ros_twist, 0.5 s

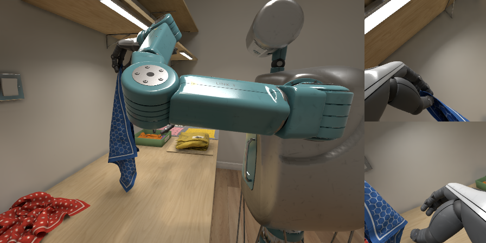R 510 -128 1002, 46 77 -44, 86 -50 3, 41, tips 15 19 124, 21 75 125, 4 75 125. L 592 21 1253, 54 -16 -82, -80 20 -57, 0, tips 15 -42 123, 21 -55 125, 4 -52 124. Base. Camera 251 617 1220, 19 -96 -22, -98 -20 1

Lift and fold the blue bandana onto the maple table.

right_twist: {linear: {x: -0.005, y: 0.043, z: -0.001}, angular: {x: -0.02, y: 0.01, z: -0.12}}
right_gripper: {position: 0.041}
right_thumb: {thumb_x: 0.000, thumb_y: 0.000, thumb_z: 0.000}
right_index: {index_x: 0.000, index_y: 0.000, index_z: 0.000}
right_middle: {middle_x: 0.000, middle_y: 0.000, middle_z: 0.000}
left_twist: {linear: {x: -0.009, y: 0.031, z: -0.001}, angular: {x: 0.00, y: 0.04, z: 0.40}}
left_gripper: {position: 0.001}
left_thumb: {thumb_x: 0.000, thumb_y: 0.000, thumb_z: 0.000}
left_index: {index_x: 0.000, index_y: 0.000, index_z: 0.000}
left_middle: {middle_x: 0.000, middle_y: 0.000, middle_z: 0.000}
cmd_vel: {linear: {x: 0.000, y: 0.000}, angular: {z: 0.000}}
